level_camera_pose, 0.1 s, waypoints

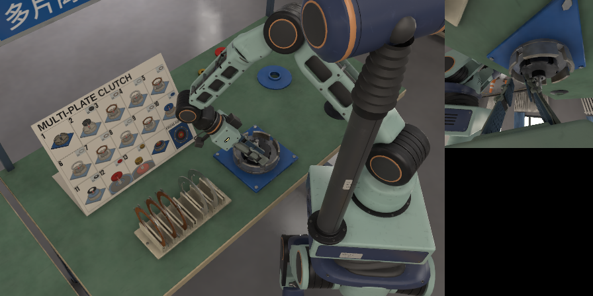R 110 1057 831, 70 71 -1, -23 24 94, 28. Base. Camera 1130, 0 78 63, 100 0 0
R527764458570571499477524594028 B500500500

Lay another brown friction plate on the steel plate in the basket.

R527760457569572498478525594028
